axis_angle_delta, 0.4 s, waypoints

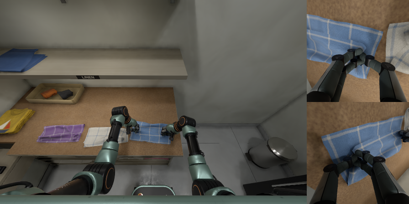R 484 -73 828, 14 48 -87, 24 83 50, 0, tips 0 -10 144, 12 1 147, -12 -6 142. L 506 125 829, 1 -28 -96, -3 96 -28, 0, tips 0 13 142, 12 3 146, -12 11 140. Base. Head 0 50. Camera 131 0 1594, 64 0 -77, 0 -100 0

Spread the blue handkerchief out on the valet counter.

right position: -1.5 0.2 -0.2; rotation: 0.01 -1.00 0.00 0.4; thumb: 0.0 2.1 -1.1; index: 0.0 -2.0 -1.1; middle: 0.0 -0.8 -0.5
left position: -1.6 0.2 -0.2; rotation: 0.63 0.71 -0.30 0.1; thumb: 0.0 -1.6 -0.8; index: 0.0 1.6 -1.0; middle: 0.0 0.7 -0.4
base: 0.0 0.0 0.0
